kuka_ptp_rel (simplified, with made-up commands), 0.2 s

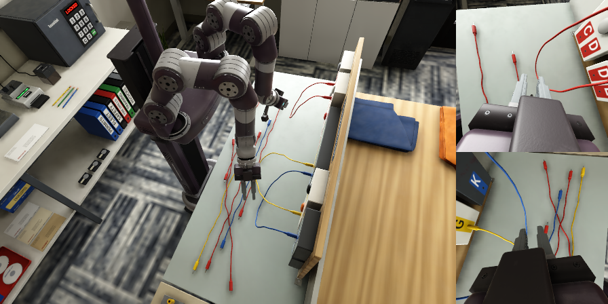R joints -10 30 52 101 75 -41 4, 371 -278 122, 24 -61 -76, -93 -37 1, 23. L joints -25 41 31 112 88 -40 7, 368 201 127, 24 59 -77, 93 -37 0, 23. Torso joints 865. Base. Camera 537 -629 1031, -29 47 -84, 92 36 -12

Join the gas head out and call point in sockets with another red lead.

R: PTP_REL {A1 -0.62, A2 3.28, A3 -2.83, A4 -1.04, A5 9.17, A6 0.31, A7 -1.03}
L: PTP_REL {A1 5.06, A2 1.27, A3 0.44, A4 -0.87, A5 1.70, A6 0.17, A7 1.69}
